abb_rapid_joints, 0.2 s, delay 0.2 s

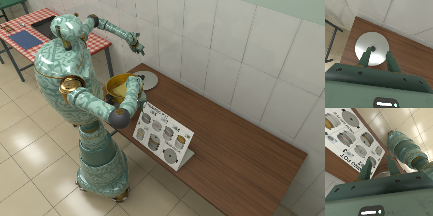R joints 94 52 -100 129 116 -99 8, 338 -197 383, 0 0 -100, -99 -17 0, 42. L joints 78 77 -98 104 73 -76 -72, 445 499 314, 34 32 -88, 71 -70 1, 42. Torso joints 507. Base. Camera 298 -1226 1462, 13 68 -72, 98 -19 -1
T_ROB_R: MoveAbsJ [93.9,51.7,-100.4,128.8,116.0,-99.3,7.9], vmax, fine, tool0;
T_ROB_R: g_MoveTo 42.3;
T_ROB_L: MoveAbsJ [78.1,76.7,-98.4,104.3,73.1,-76.3,-72.0], vmax, fine, tool0;
T_ROB_L: g_MoveTo 42.4;
Set_torso [506.9];
Set_base [0.0,0.0,0.0];

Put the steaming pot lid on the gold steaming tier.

T_ROB_L: MoveAbsJ [76.8,76.1,-98.8,103.4,71.6,-74.6,-71.7], vmax, fine, tool0;
T_ROB_L: g_MoveTo 48.4;
Set_base [-0.1,-0.1,0.0];
